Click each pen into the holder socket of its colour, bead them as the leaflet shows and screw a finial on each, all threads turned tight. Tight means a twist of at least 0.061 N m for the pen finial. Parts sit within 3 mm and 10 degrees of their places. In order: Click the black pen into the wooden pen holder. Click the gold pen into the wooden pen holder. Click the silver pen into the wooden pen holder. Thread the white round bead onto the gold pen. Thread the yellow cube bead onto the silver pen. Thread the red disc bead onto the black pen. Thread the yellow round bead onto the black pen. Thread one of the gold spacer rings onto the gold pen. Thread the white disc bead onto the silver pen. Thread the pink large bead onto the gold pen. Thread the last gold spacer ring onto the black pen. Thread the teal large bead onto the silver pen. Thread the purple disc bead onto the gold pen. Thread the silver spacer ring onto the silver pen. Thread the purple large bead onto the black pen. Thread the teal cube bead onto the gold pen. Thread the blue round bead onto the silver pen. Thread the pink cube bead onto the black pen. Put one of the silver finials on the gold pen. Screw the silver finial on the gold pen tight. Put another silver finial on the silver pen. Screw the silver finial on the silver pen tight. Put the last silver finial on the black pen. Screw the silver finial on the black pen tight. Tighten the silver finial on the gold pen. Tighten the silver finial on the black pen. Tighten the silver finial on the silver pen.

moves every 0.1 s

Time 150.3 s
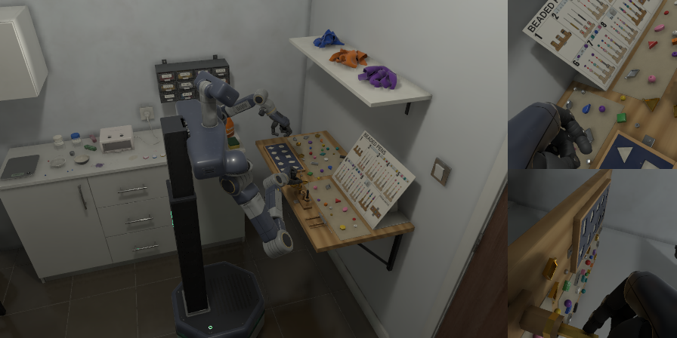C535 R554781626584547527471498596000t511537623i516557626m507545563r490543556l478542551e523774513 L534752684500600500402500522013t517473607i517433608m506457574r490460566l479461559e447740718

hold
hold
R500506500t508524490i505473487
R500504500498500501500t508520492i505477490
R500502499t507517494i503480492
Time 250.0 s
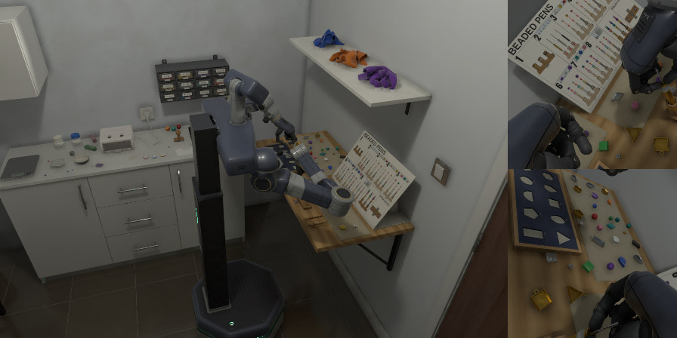C535 R556776627500600500540500592001t518535606i519556607m507545563r490543556l478542551e581736532 L539752664500600499403500523012t518473607i517434608m507457574r490460566l478460559e463729724

hold
hold
R499500499t500502499i500497499
Rt499500500i500499500
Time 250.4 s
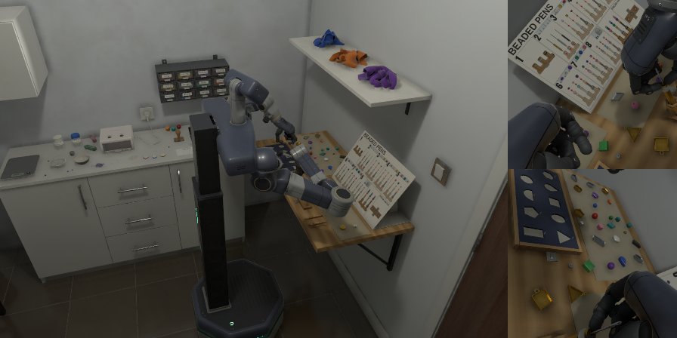C535 R556776626500600500540500592001t518535606i519556608m507545563r490543556l478542551e581736532 L539752664500600499403500523012t518473607i517434608m507457574r490460566l478460559e463729724

Rt500498500i500502500
Rt500497500i500503500
Rt501496500i500505500
Rt500496501i499506500m500499503r500499502l500499501
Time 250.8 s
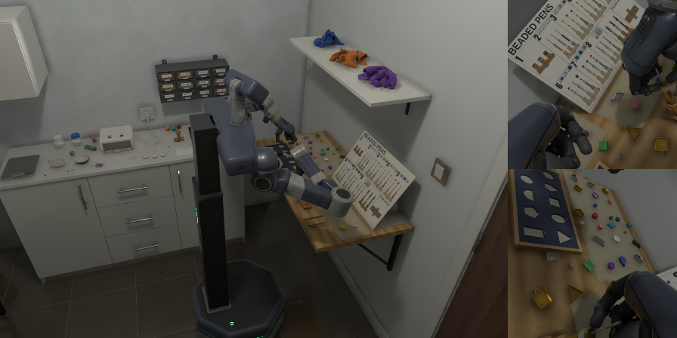C535 R556776626500600500540500592006t518532606i519560608m507545563r490543556l478542551e581736532 L539752664500600499403500523012t518473607i517434608m507457574r490460566l478460559e463729724

Rt500497500m500499507r500497503l500499503
Ri499503500m500498507r500498506
Rm499499507r500499504l501499505
Rt499500500m499500505r500500503
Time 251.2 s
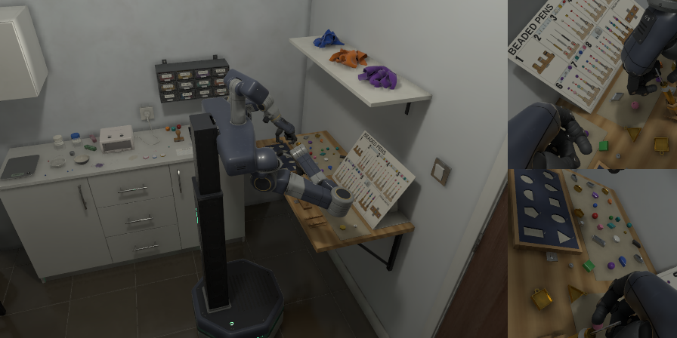C535 R556776626500600500540500592009t518529606i518564608m506543571r490540561l478540556e581736532 L539752664500600499403500523012t518473607i517434608m507457574r490460566l478460559e463729724

Rr500500502l500500503
Rr500500502l500500502
Rr500500502l500500502
Rm500500501r500500502
Rr500500502
R500495499t500497500i499502500r500500502l501499501
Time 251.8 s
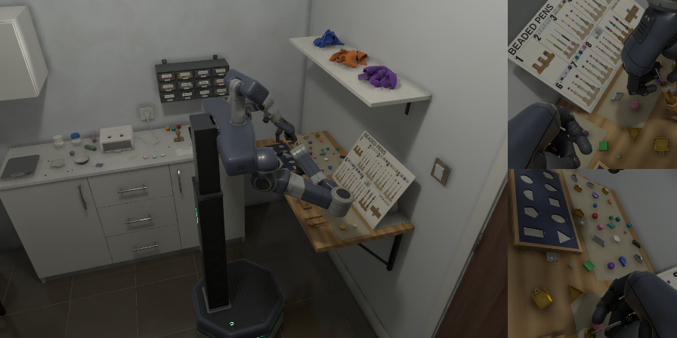C535 R556776626500600500540500592009t517530606i518565608m506543574r490540565l478540559e581736532 L539752664500600499403500523012t518473607i517434608m507457574r490460566l478460559e463729724

R500487499
R501478498
R503468495i500501500e503480497
R511468486500501500500
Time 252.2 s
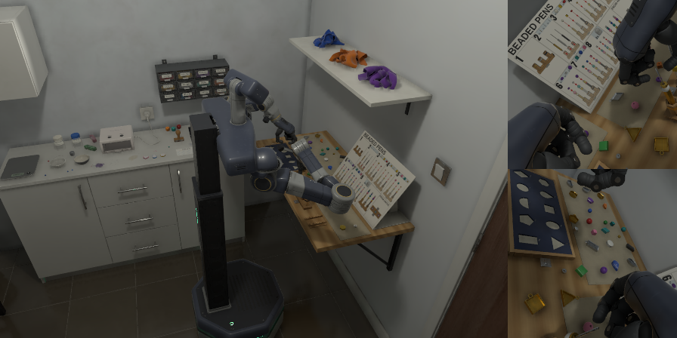C535 R557767626500600500540500592013t517527606i517567608m506543574r490540566l479539560e582731532 L539752664500600499403500523012t518473607i517434608m507457574r490460566l478460559e463728724

R523478474500502500500
R532492465500503500500
R535503462500503500500
R535510463500503500500e472514456
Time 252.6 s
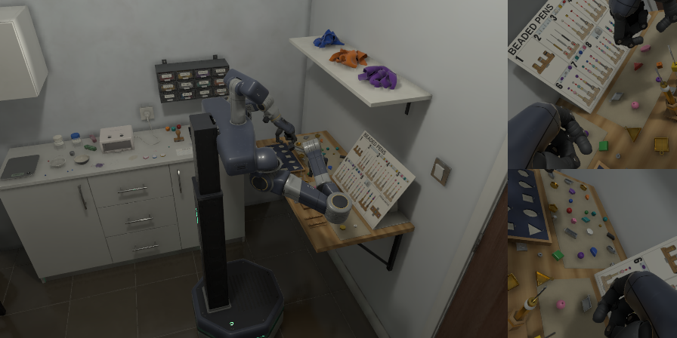C535 R570762612500600500543500590013t517527606i517567608m506543574r490540566l479539560e575732514 L539752664500600499403500523012t518473607i517434608m507457574r490460566l478460559e463729724

R534515464500503500500e470514461
R533518465500503500500e469517466
R533520466500503499500e470517472
R533521466500503499500
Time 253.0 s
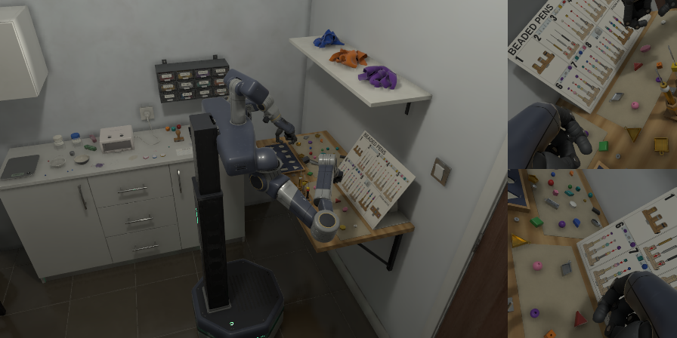C535 R585770597500600500547499588013t517527606i517567608m506543574r490540566l479539560e561739499 L539752664500600499403500523012t518473607i517434608m507457574r490460566l478460559e463729724

R532521466499503500500
R532521466499503500500
R532521466500503500500
R532521466500503499500e483508491
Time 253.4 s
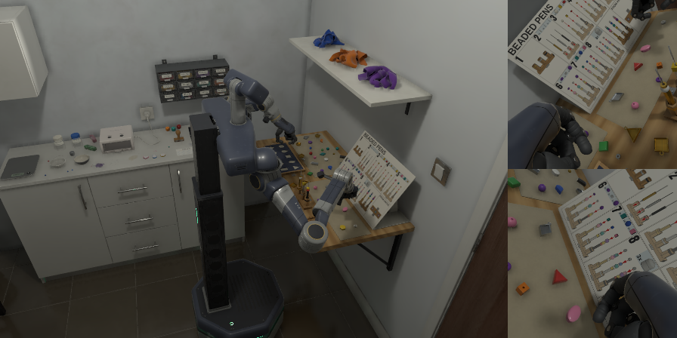C535 R600780582500600500551500586013t517527606i517567608m506543574r490540566l479539560e551746493 L539752664500600499403500523012t518473607i517434608m507457574r490460566l478460559e463729724

R532521465500503499500
R529521468500503500500
R525522473500502500500
R517522482
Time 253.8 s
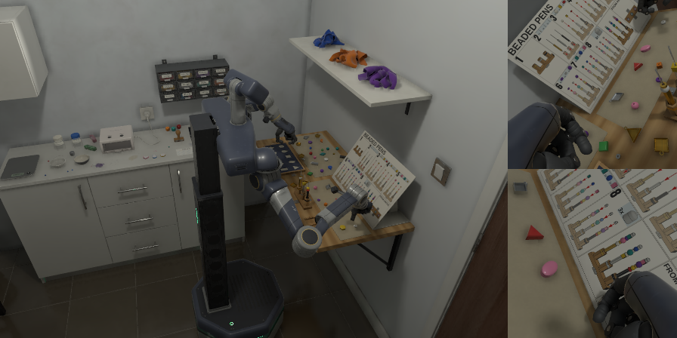C535 R613789569500600501554500584013t517527606i517567608m506543574r490540566l479539560e546750492 L539752664500600499403500523012t518473607i517434608m507457574r490460566l478460559e463729724

R508520492499501499500
R502514498e498504501
R499506499
hold
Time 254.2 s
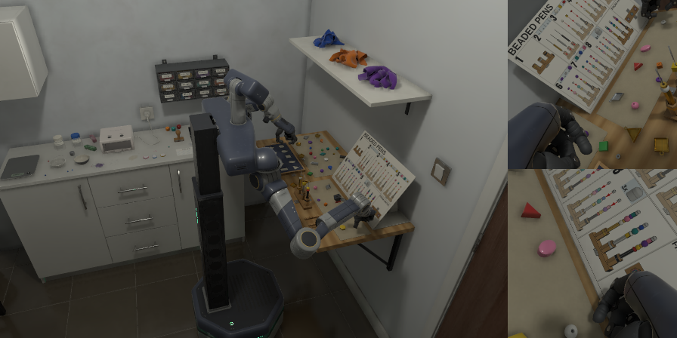C535 R616796566500600500555500583013t517527606i517567608m506543574r490540566l479539560e545752493 L539752664500600499403500523012t518473607i517434608m507457574r490460566l478460559e463728724

hold
hold
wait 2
R499499501
hold
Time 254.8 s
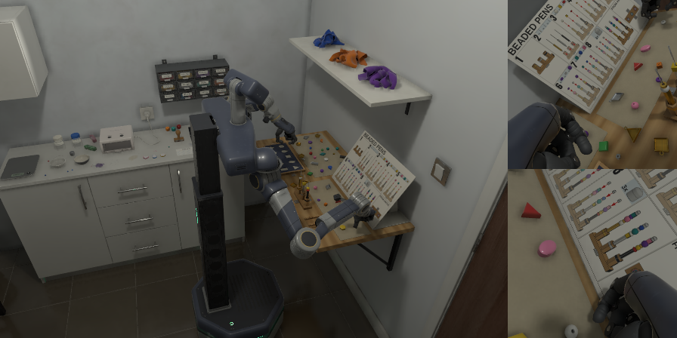C535 R616796567500600500555500583013t517527606i517567608m506543574r490540566l479539560e545752493 L539752664500600499403500523012t518473607i517434608m507457574r490460566l478460559e463728724

hold
R499499500
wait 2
R498502501
R498505502
R497508503501500500500
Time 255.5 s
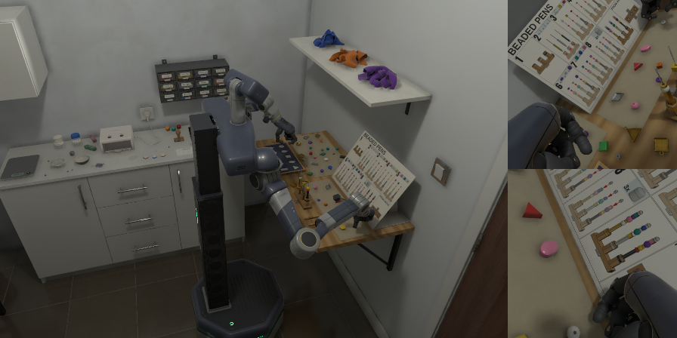C535 R616797567501600500555500583013t517527606i517567608m506543574r490540566l479539560e545753493 L539752664500600499403500523012t518473607i517434608m507457574r490460566l478460559e463728724

R496510504
R496512503
R497512502
R499510501500500500500
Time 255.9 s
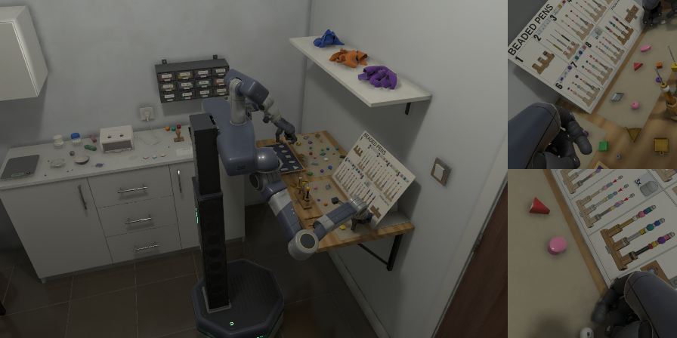C535 R614802569500600500555499583013t517527606i517567608m506543574r490540566l479539560e544756494 L539752664500600499403500523012t518473607i517434608m507457574r490460566l478460559e463728724

R499507500
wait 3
R499500500
hold
R499501500
hold
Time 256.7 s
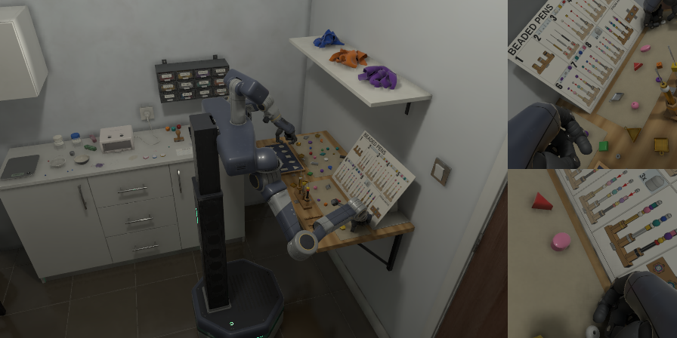C535 R614804569500600501555499583013t517527606i517567607m506543574r490540566l479539560e544757495 L539752664500600499403500523012t518473607i517434608m507457574r490460566l478460559e463728724

hold
Rt500504500i500496500
Rt500505500
Ri500496500
Ri500496500
R500500499i500496500
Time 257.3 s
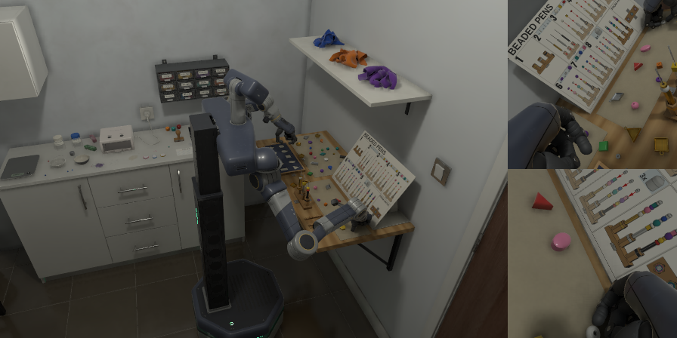C535 R614804569500600501555499583006t517531606i518563607m506543574r490540566l479539560e544757495 L539752664500600499403500523012t518473607i517434608m507457574r490460566l478460559e463728724

Rt500502500i500496500
Rt500502500i500496500
Rt500503500i500496500
Rt500499500i500499500
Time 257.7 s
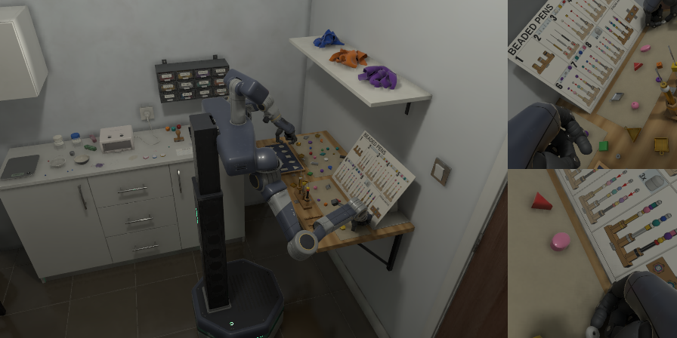C535 R615804569500600501555499583003t517533606i518560608m506543574r490540566l479539560e544757495 L539752664500600499403500523012t518473607i517434608m507457574r490460566l478460559e463728724

Rt500501499i500498499m500500498r500500499l500500499
Rt501503498i501497498m500500497r500500497l500500497
Rm500500497l501500497
Rt501504499i501496499m500500497r500500497
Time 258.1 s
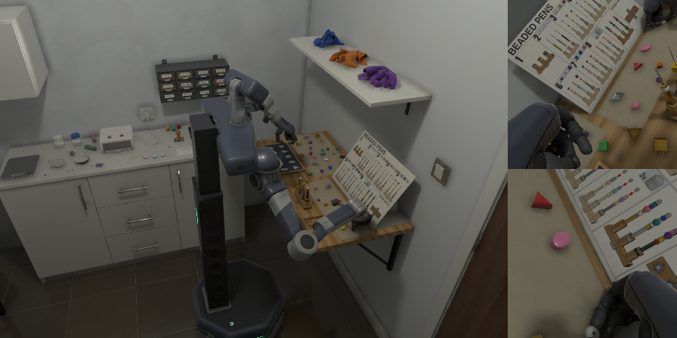C535 R615804569500600500555499583002t518534606i519559607m506543571r490540563l479539557e544757495 L539752664500600499403500523012t518473607i517434608m507457574r490460566l478460559e463728724

Rt500504499m500500497r500500497l501501497
Rm500500497
Ri500496498m500500497r500500497
Rt500504498m500500497r500500497l500500498
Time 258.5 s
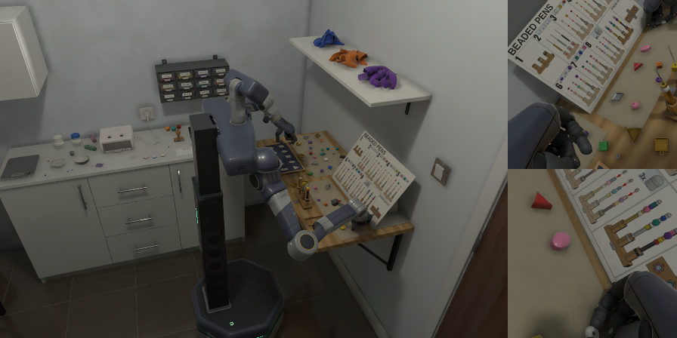C535 R615804569500600501555499583002t518534606i518559607m506543567r491540560l479540554e544757495 L539752664500600499403500523012t518473607i517434608m507457574r490460566l478460559e463728724

Rm500500497l500500498
hold
Rm500501498r499501498l500501498
hold
R499499500 L500500499t499502500i500497500
R499493500m500501498r500502499l500501499 L504504497500502500500
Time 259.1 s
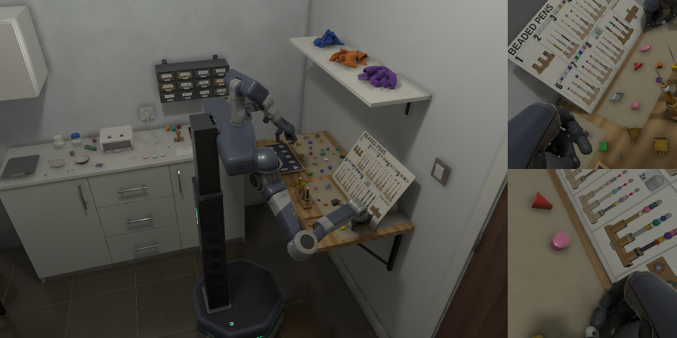C535 R614804569500600500555500583002t518534606i518559607m506544564r490541557l479541551e544757495 L539752664500600499403500523013t518473607i517433608m507457574r490460566l478460559e463728724

R498485501e505489496 L509509494500504500500
R493476505e505487495 L516516489500507500500t500501500
R486470511e505488496 L522521486500510500500
R478469518e505489497 L527525483501514500500
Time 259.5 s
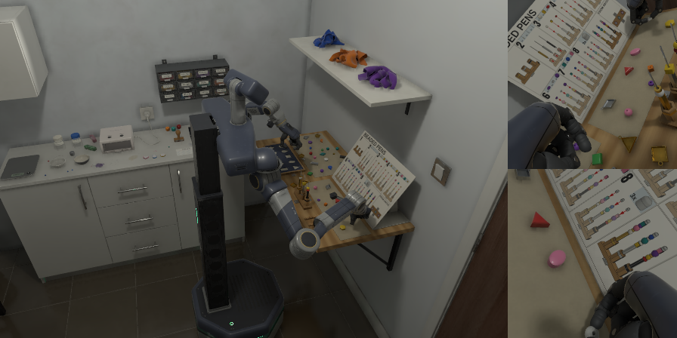C535 R612795571500600500555500583003t518534606i518559607m506545562r490542556l478542551e545752493 L546758660499600499406499533016t517475607i517431608m506457574r490460566l478460559e472731725

R471470524e507489499 L530527481500516499500
R468471526e509489501 L530528481500517499500
R468472526e513489504 L529528482500517499500
R468472526e516488505 L530528482500517499500
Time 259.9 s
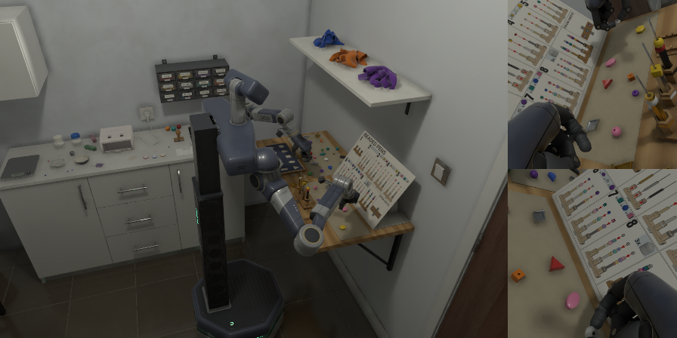C535 R599782582501600500555499583003t518534606i518559607m506545562r490542556l478542551e549747492 L559771652499600500417499555016t517475607i517431608m506457574r490460566l478460559e488737724

R467471527e520486508 L531528481500517499500
R468471527e524484512 L531528480500516499500
R468472526e526483515 L530529481499515499500
R467473526e528481519 L526529484499513499500
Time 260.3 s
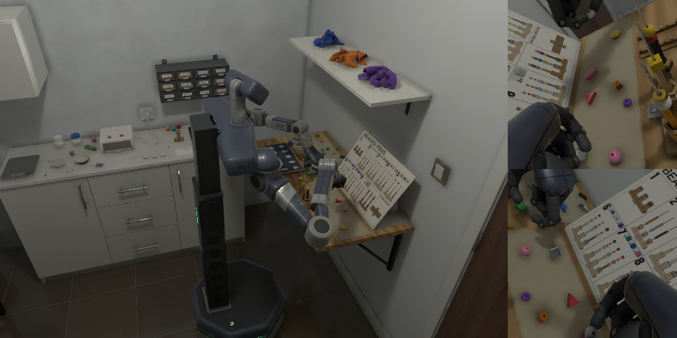C535 R585769594501600500555499583003t518534606i518559607m506545562r490542556l478542551e559740497 L573784643499600500433499574016t517475607i517431608m506457574r490460566l478460559e504743719

R466475528e531479525 L520528488500510499500
R464479529e532479531 L510523494500506499500
R464483530e532479537 L503517498
R466490528 L500509500
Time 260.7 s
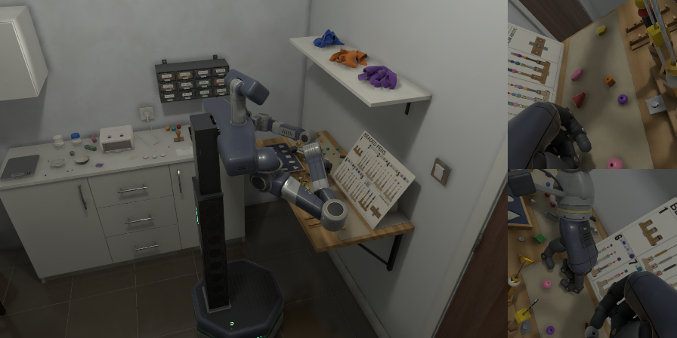C535 R570760606501600500555500583003t518534606i518559607m506545562r490542556l478542551e573731510 L579794640499600500441499580016t517475607i517431608m506457574r490460566l478460559e509748715

R469497525
R478502518
R487505510
R494503504
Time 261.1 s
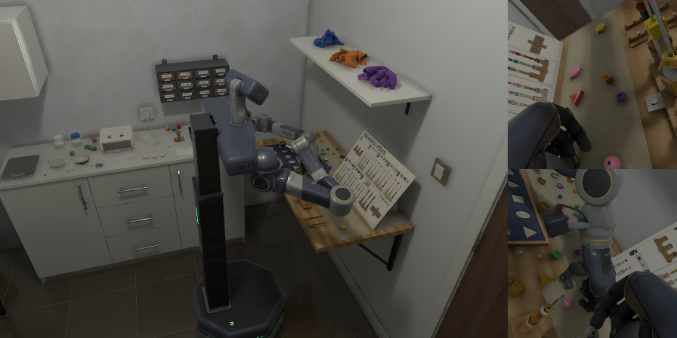C535 R560760615500600500555500583003t518534606i518559607m506545562r490542556l478542551e580727524 L579795640499600500440500580016t517475607i517431608m506457574r490460566l478460559e509748714

R497501500
hold
hold
R499503500
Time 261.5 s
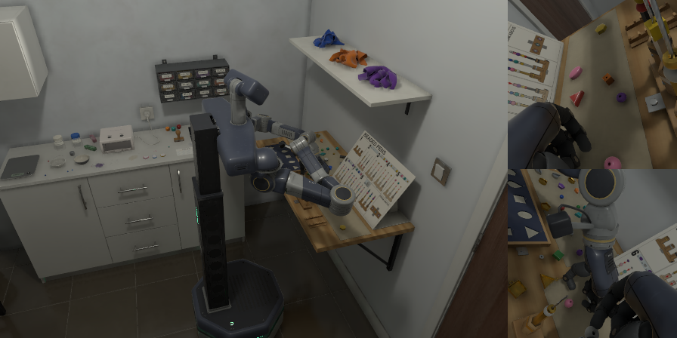C535 R559761615500600500555500583003t518534606i518559607m506545562r490542556l478542551e580728524 L579795640499600500440500580016t517475607i517431608m506457574r490460566l478460559e509748714

R500506500
R499506500
R499505500
R499504500
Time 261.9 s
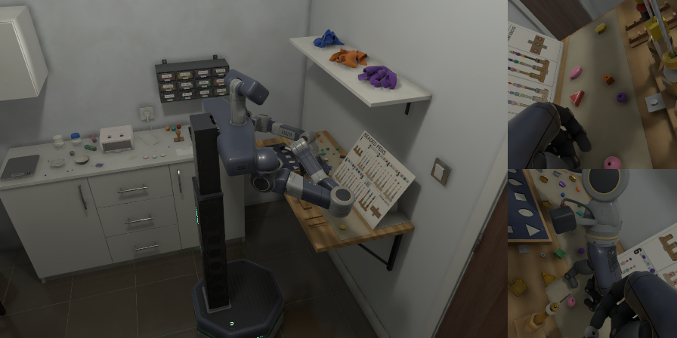C535 R560763615500600500555500583003t518534606i518559607m506545562r490542556l478542551e579729524 L579795640499600500440500580016t517475607i517431608m506457574r490460566l478460559e509748714

R499503499
R499503499
R499503500
R499505500
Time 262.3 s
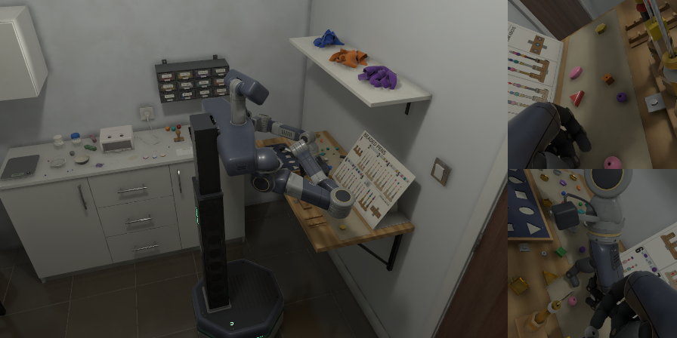C535 R560765615500600500555500583003t518534606i518559607m506545562r490542556l478542551e579730523 L579795640499600500440500580016t517475607i517431608m506457574r490460566l478460559e509748714

R499507500
R499510499t500503499i501495497e498504495
R499513499e497506496
R499516499e497508495
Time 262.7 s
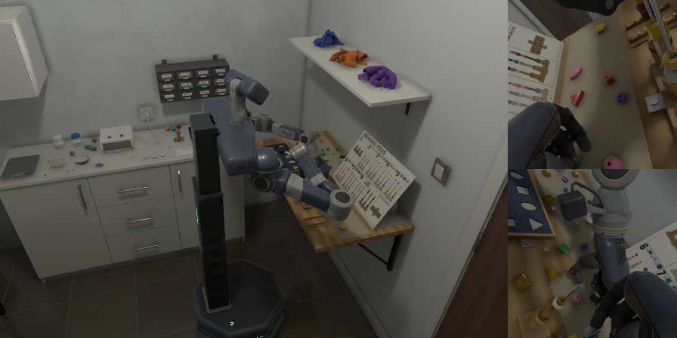C535 R560769615500600500555500583003t518534606i518558607m506545562r490542556l478542551e578733522 L579795640499600500440500580016t517475607i517431608m506457574r490460566l478460559e509748714

R499517500
R499514500
R499510500
R499505499
